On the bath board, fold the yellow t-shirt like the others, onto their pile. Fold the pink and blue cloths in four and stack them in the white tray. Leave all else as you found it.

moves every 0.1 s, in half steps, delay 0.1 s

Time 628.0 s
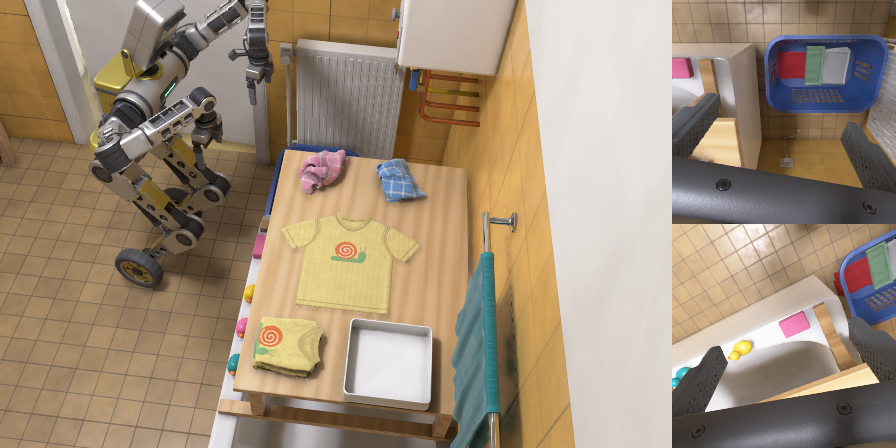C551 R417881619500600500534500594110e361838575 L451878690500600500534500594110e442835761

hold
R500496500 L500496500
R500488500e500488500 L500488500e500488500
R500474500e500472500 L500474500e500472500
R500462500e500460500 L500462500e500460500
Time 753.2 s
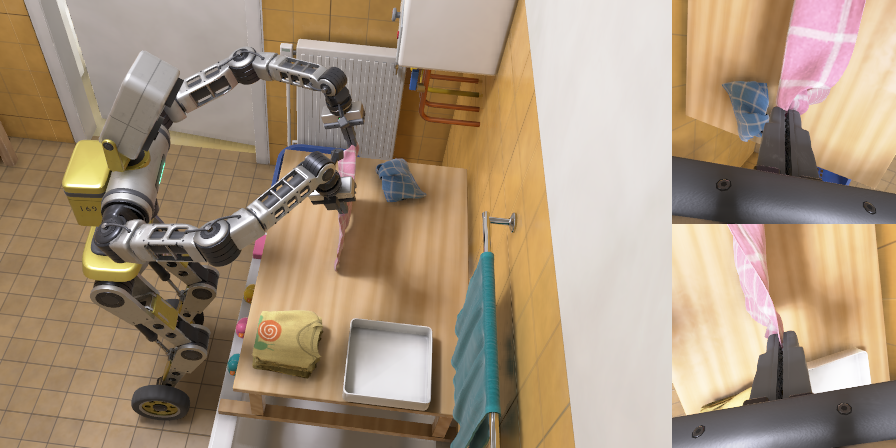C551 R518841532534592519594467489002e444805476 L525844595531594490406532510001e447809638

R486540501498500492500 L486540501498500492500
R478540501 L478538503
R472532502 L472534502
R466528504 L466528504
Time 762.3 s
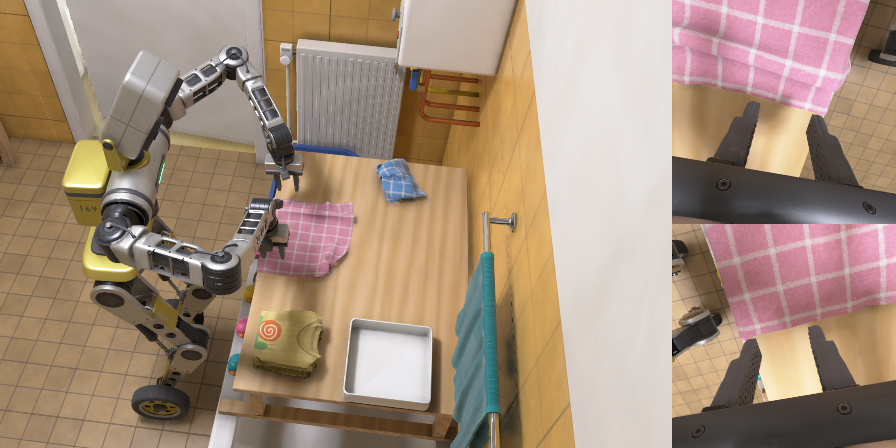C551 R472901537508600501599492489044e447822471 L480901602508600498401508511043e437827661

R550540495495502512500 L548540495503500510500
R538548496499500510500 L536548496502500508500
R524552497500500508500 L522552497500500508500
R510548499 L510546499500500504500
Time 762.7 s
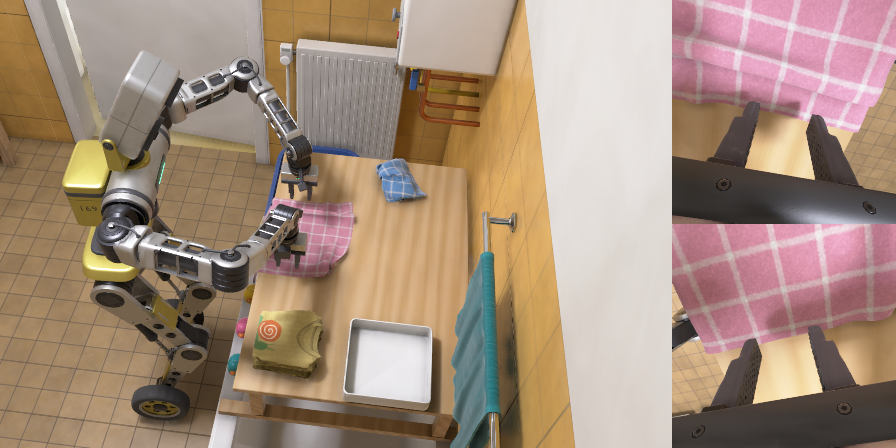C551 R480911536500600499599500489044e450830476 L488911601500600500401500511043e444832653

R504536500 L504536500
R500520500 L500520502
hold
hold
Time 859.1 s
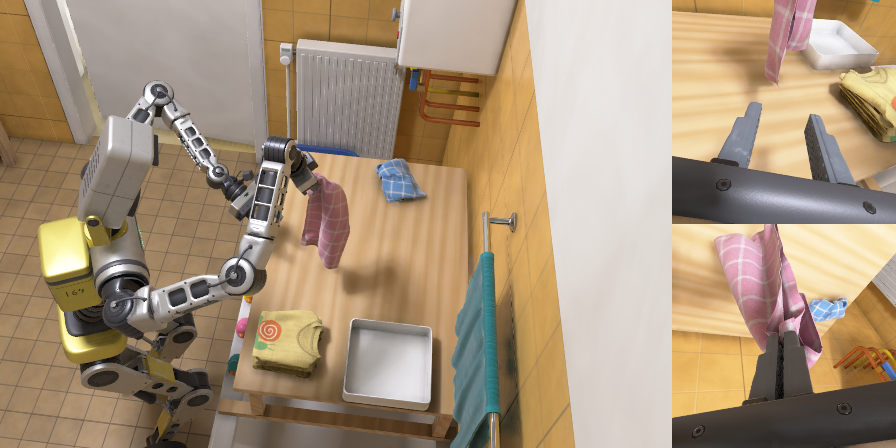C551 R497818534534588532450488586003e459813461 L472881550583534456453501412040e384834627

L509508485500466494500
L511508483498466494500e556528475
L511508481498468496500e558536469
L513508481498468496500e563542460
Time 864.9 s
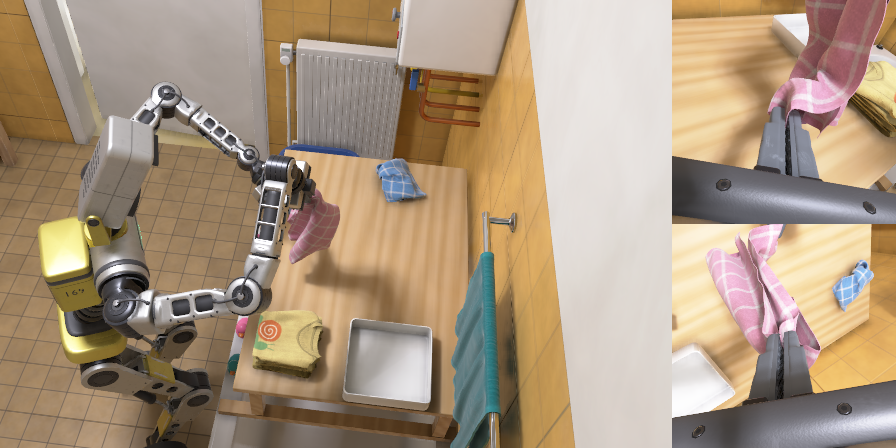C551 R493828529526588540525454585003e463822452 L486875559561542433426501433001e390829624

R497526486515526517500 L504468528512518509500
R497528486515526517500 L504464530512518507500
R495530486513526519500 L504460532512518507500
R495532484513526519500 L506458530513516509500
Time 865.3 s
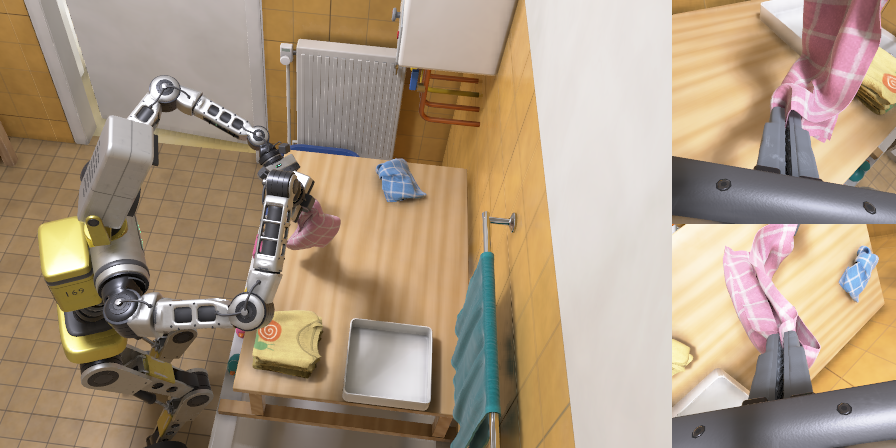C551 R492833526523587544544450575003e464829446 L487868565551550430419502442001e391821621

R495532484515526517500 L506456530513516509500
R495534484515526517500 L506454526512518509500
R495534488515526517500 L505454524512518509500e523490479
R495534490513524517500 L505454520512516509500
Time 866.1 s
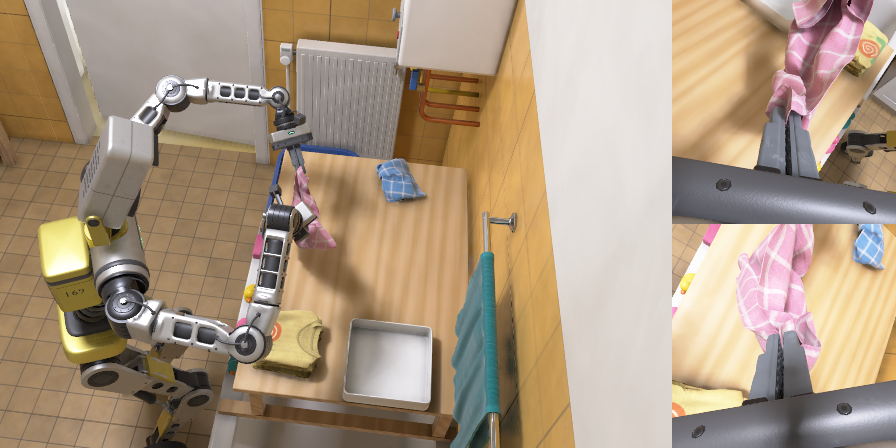C551 R490848522520581555579454540003e463842434 L489849574529568432407503463001e400813610

R496530508517520521500 L502454500521512491500
R495530512519518523500 L500454500523512489500
R495530516519518523500 L502454500523512487500
R497530520519518523500 L502452498523512487500
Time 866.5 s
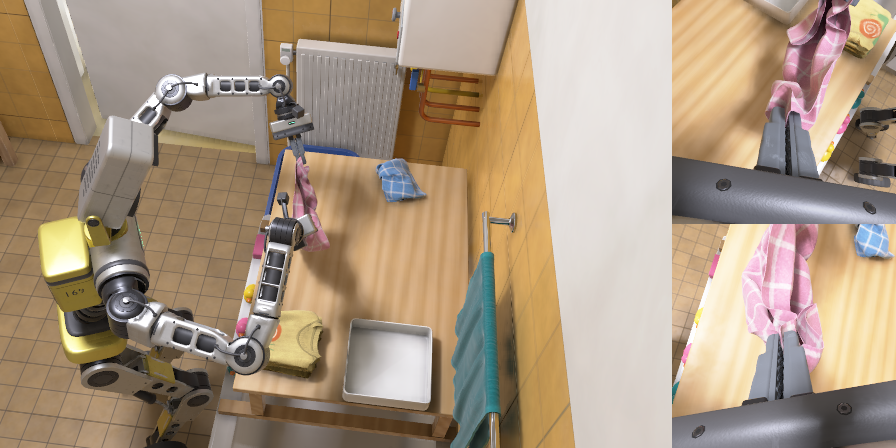C551 R489855525514576564592466520003e462849431 L489837574529576443405517475001e401807605

R496530526519518521500 L502452500523512487500
R496532528519518521500 L502452500523512487500
R496530532519518523500 L502450500523512487500e502470468
R496530536519518523500 L502448500523512487500e502470466
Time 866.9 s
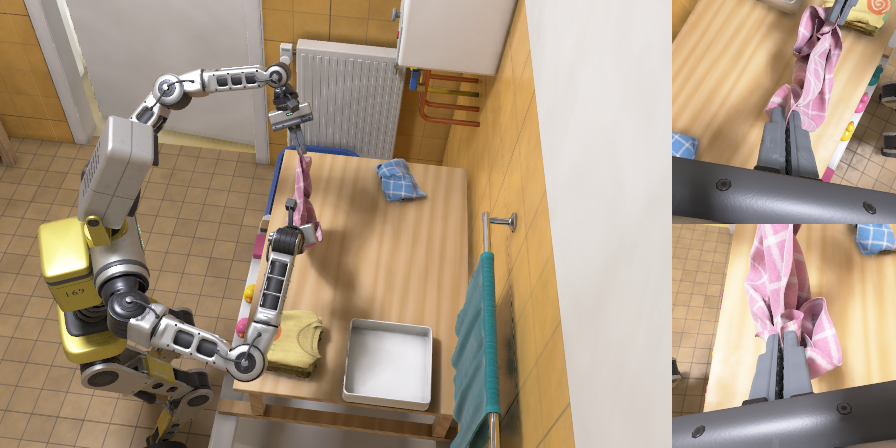C551 R488861531511568572598480504003e461856430 L489827574532582453405530487001e402801599

R496530538519518521500 L502450500523512487500
R496532540519518521500 L502450500523510487500
R496530540517518521500 L502450498521510487500
R496524534515514519500 L500458498517510491500
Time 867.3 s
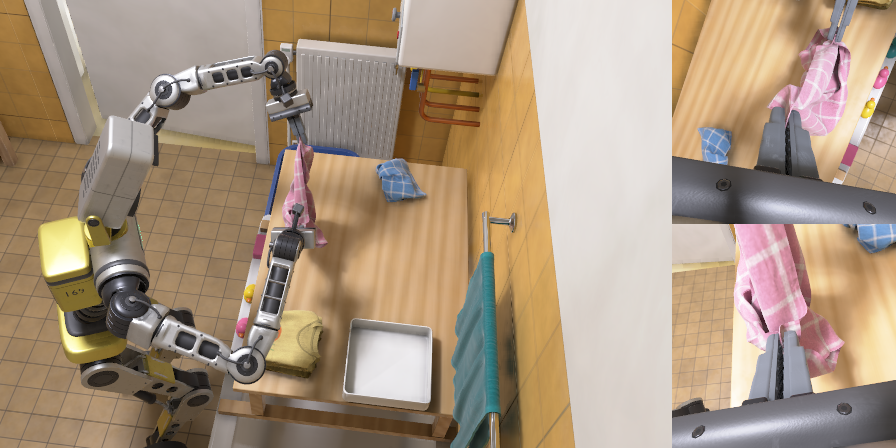C551 R488867539511560579599493491003e461863433 L490817573536586463408538498001e402796592

R498518526511510513500 L500470500512508493500
R499510514506506506500 L502484500
L500492502502500498500
L500498502
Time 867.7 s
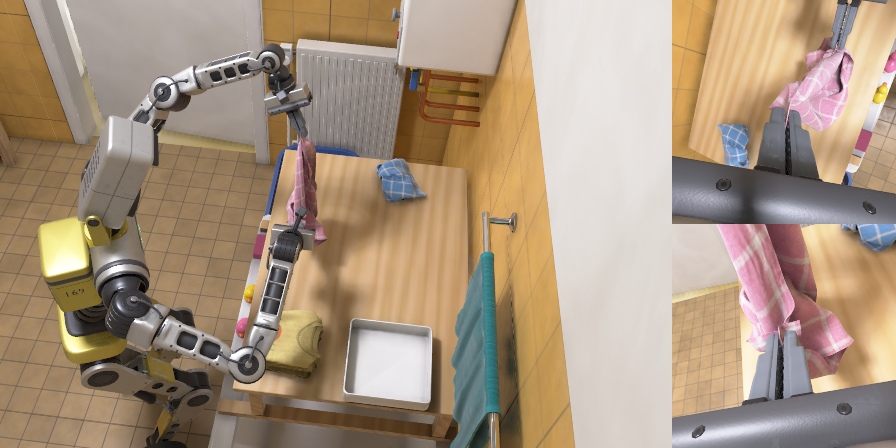C551 R487869542512556582599500485003e460866434 L490813573538587467409541504001e403795590

hold
hold
hold
hold
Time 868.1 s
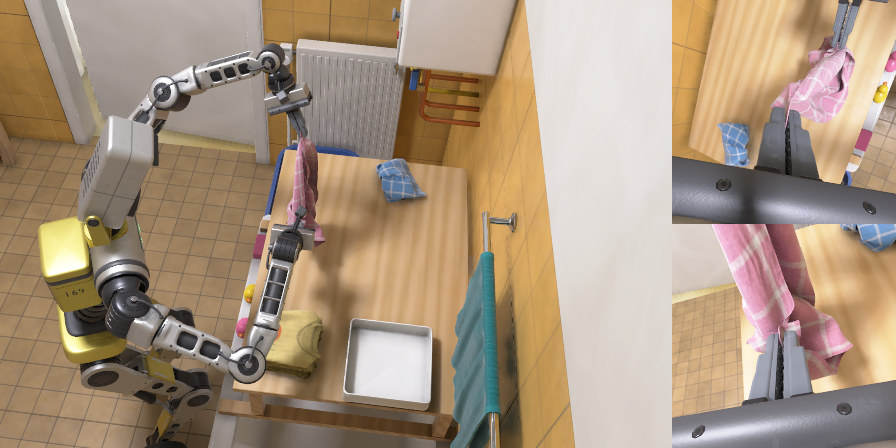C551 R487869542512556582599500485003e460866434 L490813573538587467409541504001e403795590

hold
hold
hold
hold
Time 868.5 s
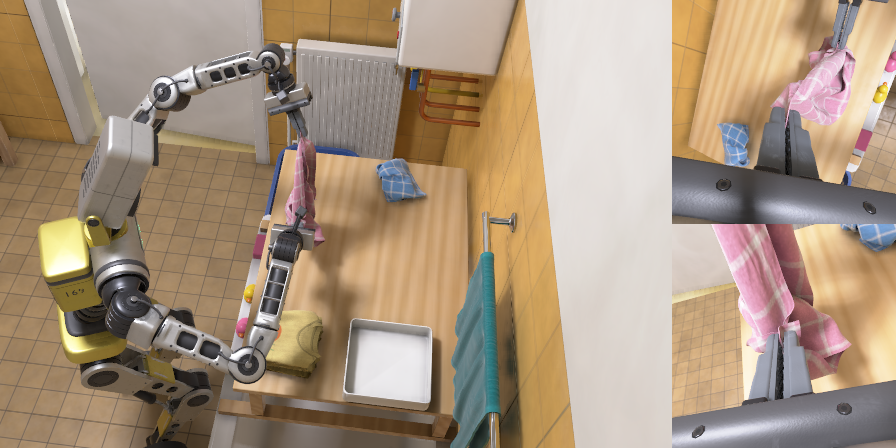C551 R487869542512556582599500485003e460866434 L490813573538587467409541504001e403795590

hold
hold
hold
hold
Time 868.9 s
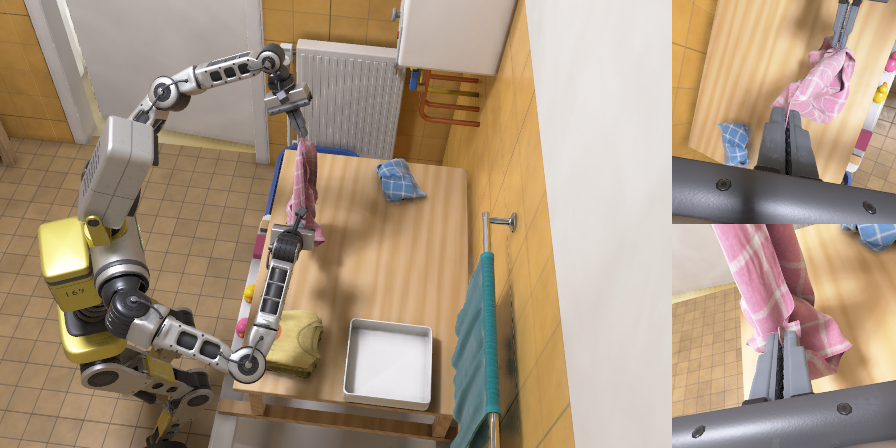C551 R487869542512556582599500485003e460866434 L490813573538587467409541504001e403795590

hold
hold
hold
hold
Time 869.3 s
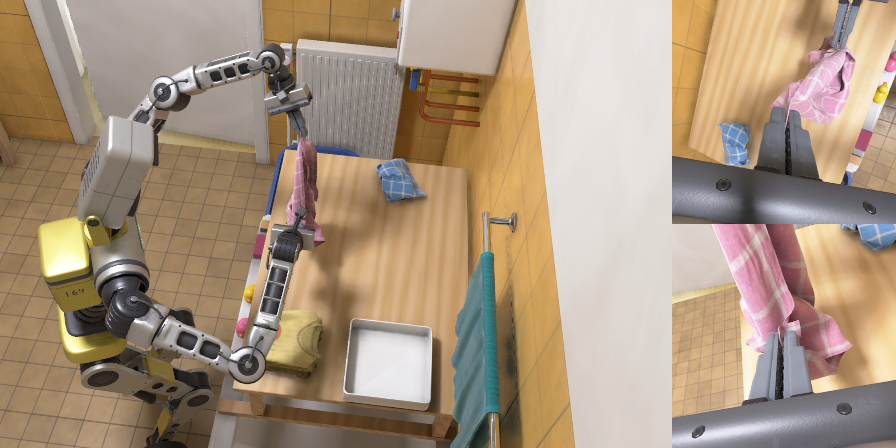C551 R487869542512556582599500485003e460866434 L490813573538587467409541504001e403795590

hold
hold
hold
hold
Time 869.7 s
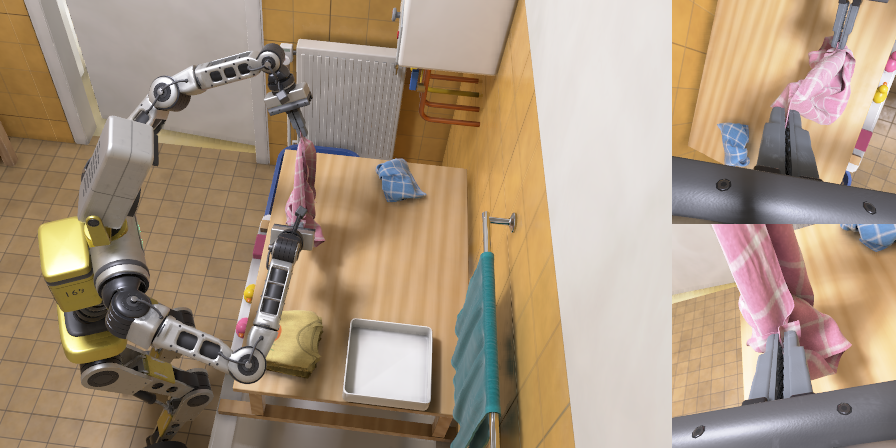C551 R487869542512556582599500485003e460866434 L490813573538587467409541504001e403795590

hold
hold
hold
hold
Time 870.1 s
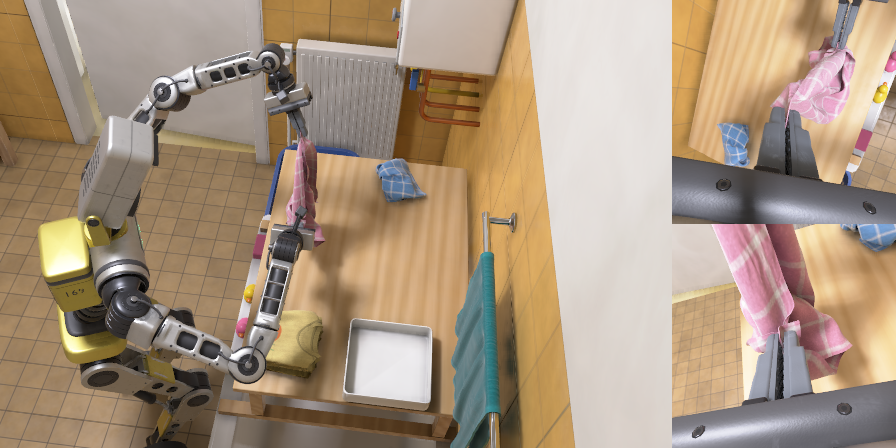C551 R487869542512556582599500485003e460866434 L490813573538587467409541504001e403795590

hold
hold
R500502500498500502535
hold
hold
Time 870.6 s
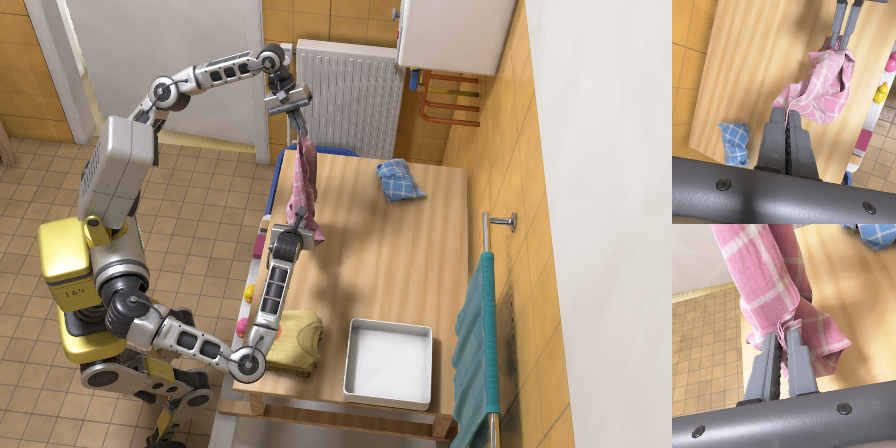C551 R487870542512557581599501485037e460866434 L490813573538586467409541504001e403795590

hold
hold
hold
hold
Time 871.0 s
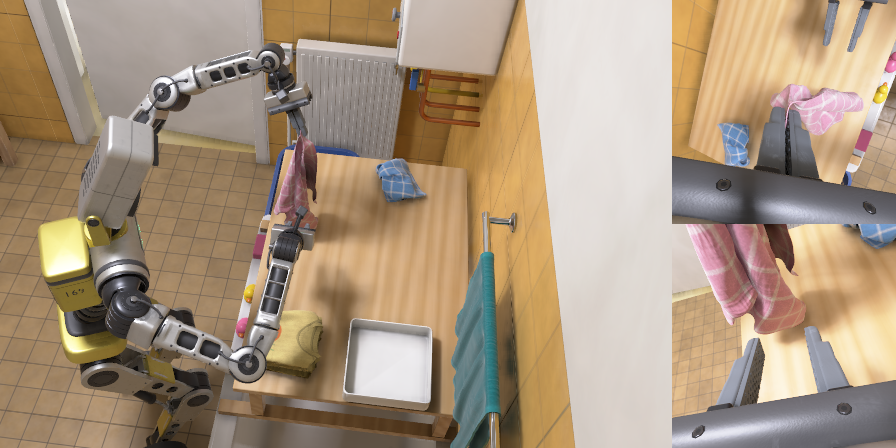C551 R487869542512557581599501485038e460865434 L490813573538586467409541504001e403795590

hold
hold
hold
R500500498
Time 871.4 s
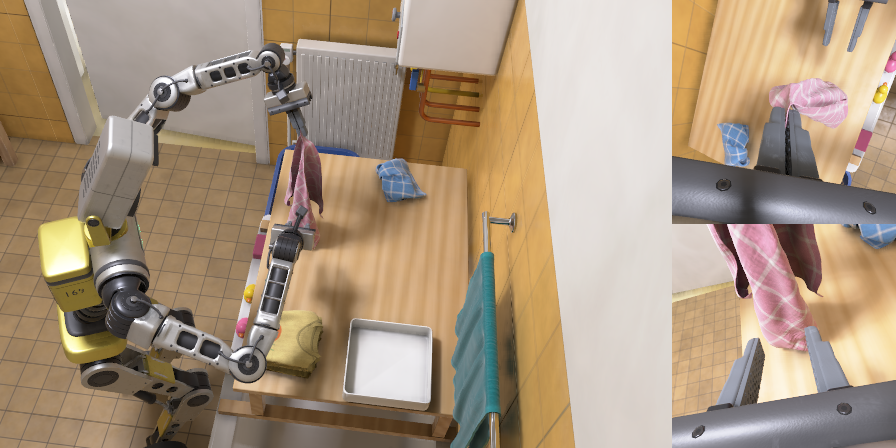C551 R487869542512557581599501485038e460865434 L490813573538586467409541504001e403795590

R498502496502500498500 L500496498498502498500
R499502490506500498500 L500490498494502498500
R497502486508500498500 L500484498490502495500
R495500482510500499500 L500480498486502495500
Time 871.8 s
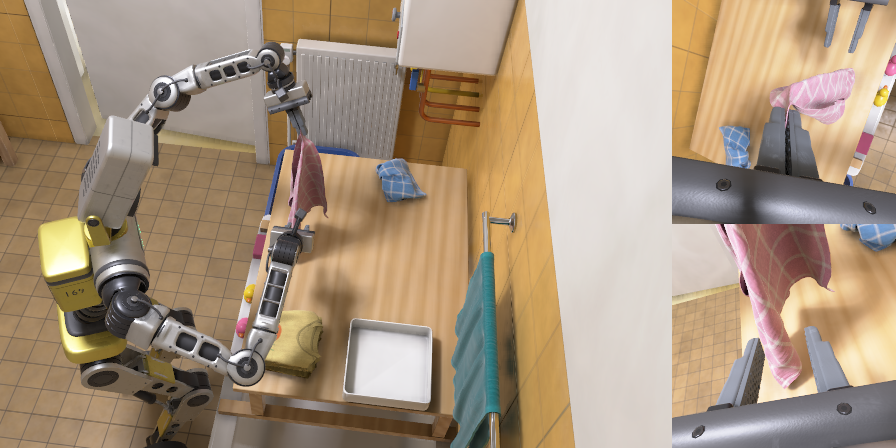C551 R487870540512554584599500485038e459867431 L490811573539584462410544503001e403795590

R493500480512500499500 L498478496486502493500
R493502478512500499500 L498478496486500493500
R493504478510500499500 L500478494486502493500
R495502480510500497500 L500478496486502493500
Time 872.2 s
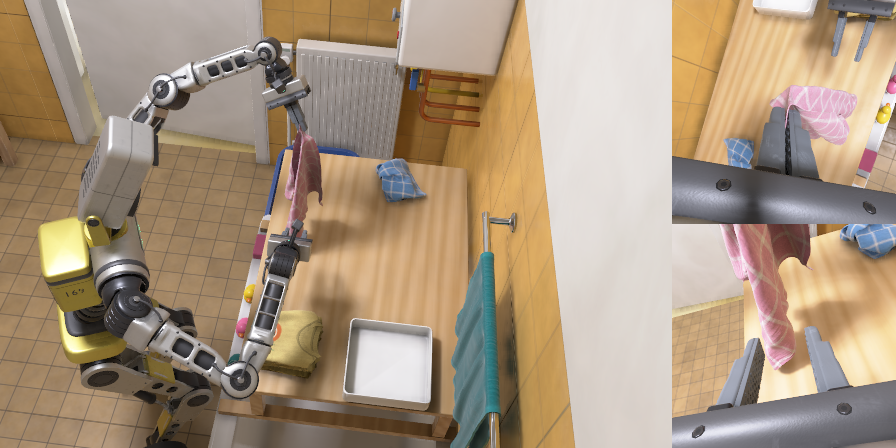C551 R485870536513547587599500485038e455870425 L490807572542578454412547499001e402796593

R495502480512500497500 L500480498486502495500
R493502480512500499500 L498478496486502495500
R495502480512500499500 L500478496486502493500
R495502482512500499500 L500478496486502493500
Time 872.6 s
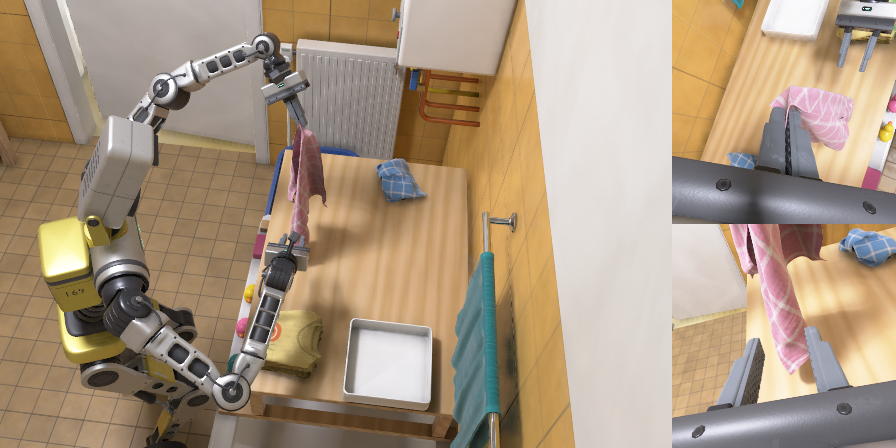C551 R484870532514539591599500485038e451872418 L490802571545572446414550496001e402797594

R495502484510500499500 L500484498488502495500
R497500488 L500488498492500496500
R498500494502500500500
hold
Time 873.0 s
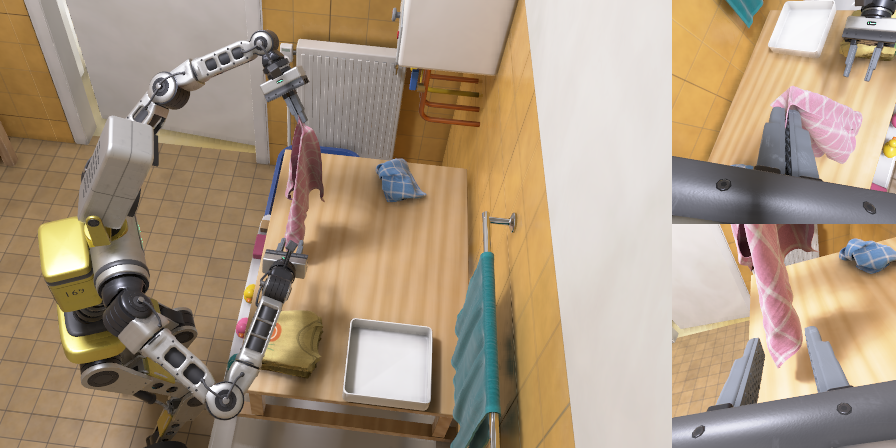C551 R483871529514535593599500485038e448873415 L489799571546567442415553493001e401797596

hold
hold
hold
hold
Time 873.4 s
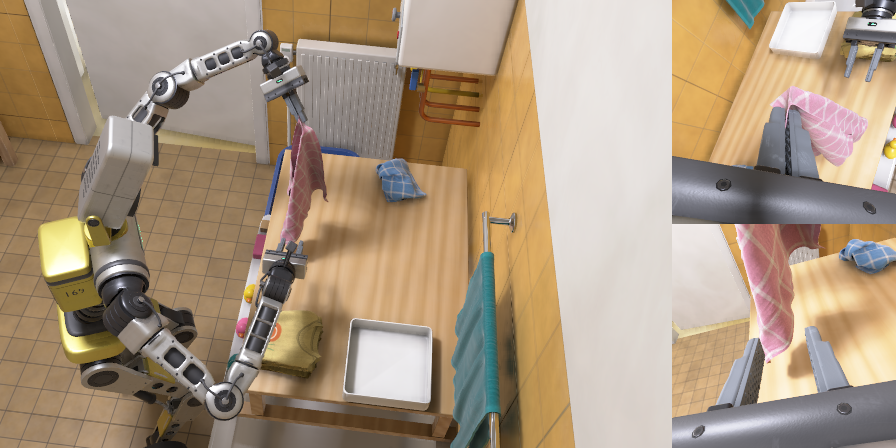C551 R483871529514534593599500485038e448873415 L489799571546567442415553493001e401797596

hold
hold
hold
hold
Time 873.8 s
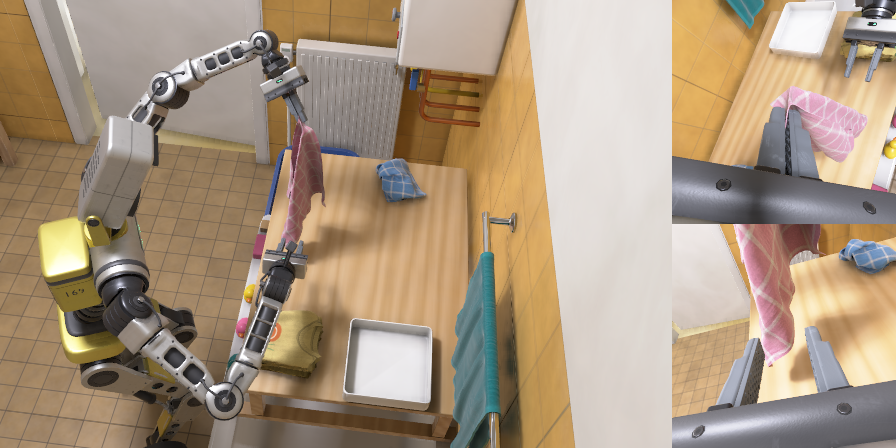C551 R484871529514534593599500485038e448873415 L489799571546567442415553493001e401797596

hold
hold
hold
hold
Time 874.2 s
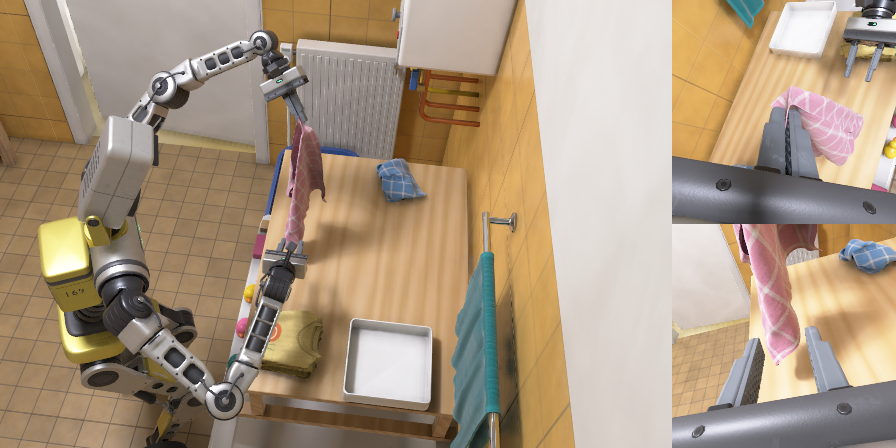C551 R484871529514534593599500485038e448873415 L489799571546567442415553493001e401797596

hold
hold
hold
hold
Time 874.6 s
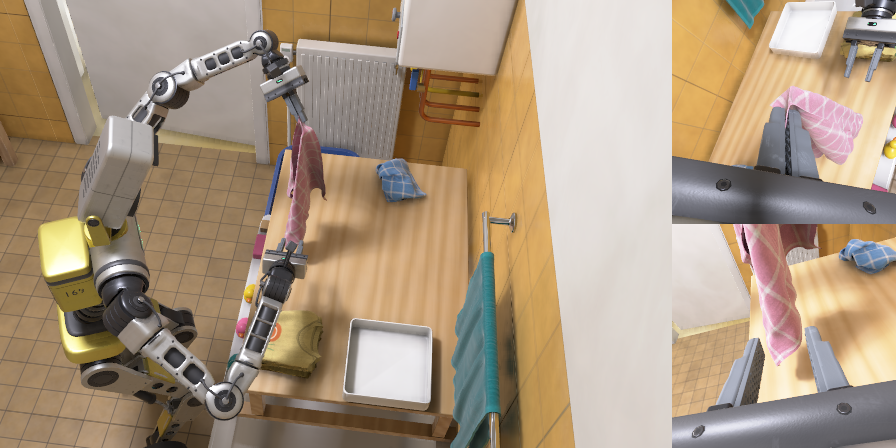C551 R483871529514534593599500485038e448873415 L489800571546567442415553493001e401797596

hold
hold
hold
hold
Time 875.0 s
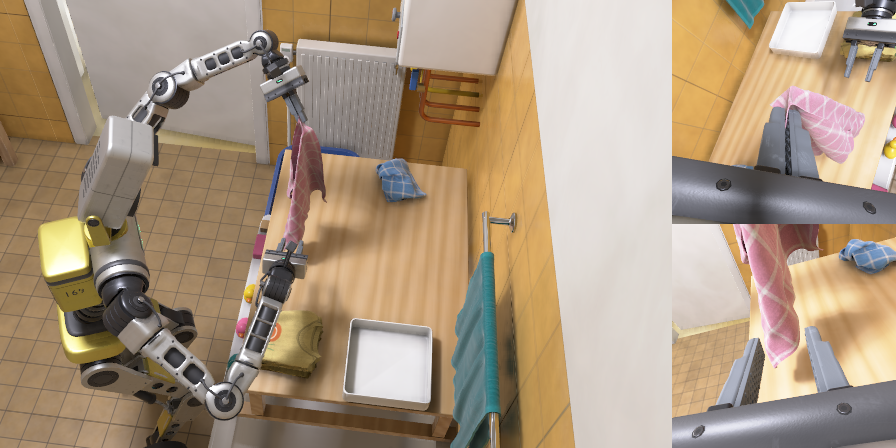C551 R483871529514534593599500485038e448873415 L489800571546567442415553493001e401797596

hold
hold
hold
hold
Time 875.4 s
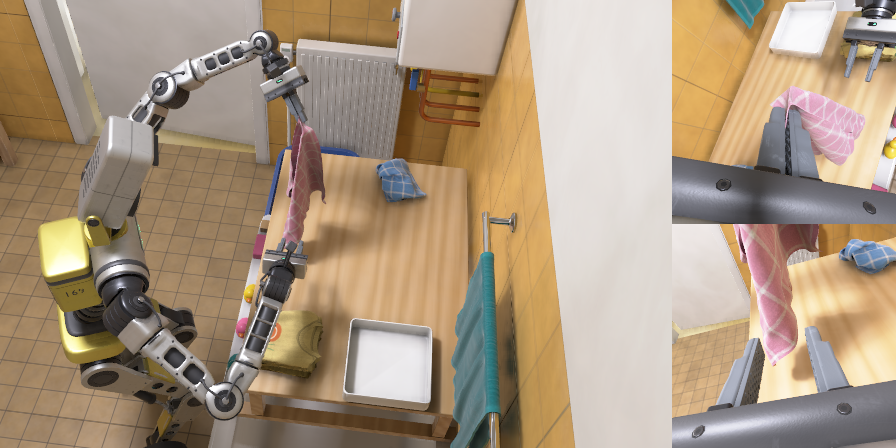C551 R483871529514534593599500485038e448873415 L489800571546567442415553493001e401797596

hold
hold
hold
hold
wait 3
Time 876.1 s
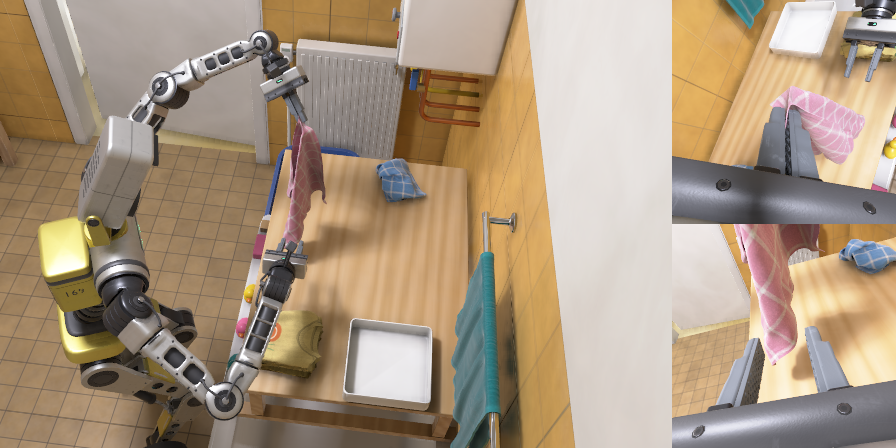C551 R484871529514534593599500485038e448873415 L489800571546567442415553493001e401797596

hold
hold
hold
hold
hold
